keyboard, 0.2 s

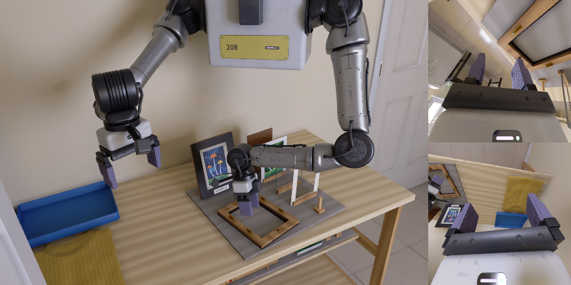R -194 374 595, 2 100 -3, -73 -1 -68, 94. L 69 708 857, 12 95 -29, 42 21 88, 52. Base. Camera 854, -3 47 88, 100 7 0

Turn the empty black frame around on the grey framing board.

L> a16 f31 w25 i2 e12 l6
